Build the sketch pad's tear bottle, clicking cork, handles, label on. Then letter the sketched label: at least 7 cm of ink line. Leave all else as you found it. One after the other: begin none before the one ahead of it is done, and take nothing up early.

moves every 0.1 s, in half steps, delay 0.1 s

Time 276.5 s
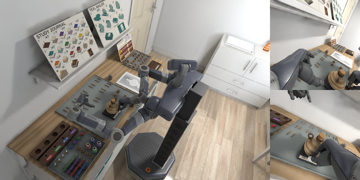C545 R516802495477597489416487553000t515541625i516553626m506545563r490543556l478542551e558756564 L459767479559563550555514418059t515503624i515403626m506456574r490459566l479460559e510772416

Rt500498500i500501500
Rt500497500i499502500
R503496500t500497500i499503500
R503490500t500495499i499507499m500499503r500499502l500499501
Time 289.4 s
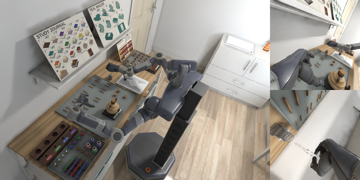C545 R483788613455514588412505454000t518535606i519555607m507544564r490543557l478541552e596751611 L459767479559563550555514418059t515503624i515403626m506456574r490459566l479460559e510773416

hold
hold
R503498503
hold
hold
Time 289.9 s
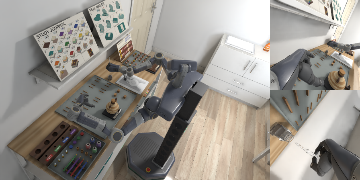C545 R483788613455514588412505454000t518535606i519555607m507544564r490543557l478541552e596751611 L459767479559563550555514418059t515503624i515403626m506456574r490459566l479460559e510773416

hold
R501508496
R502516491e493508496
R504522493e493508496
R504522496e494512497
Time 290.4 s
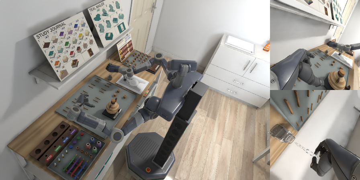C545 R483790612455514588412505454000t518535606i519555607m507544564r490543557l478541552e595752611 L459767479559563550555514418059t515503624i515403626m506456574r490459566l479460559e510773416

R505524497e496520499
R508526497
R508530497
R507534498
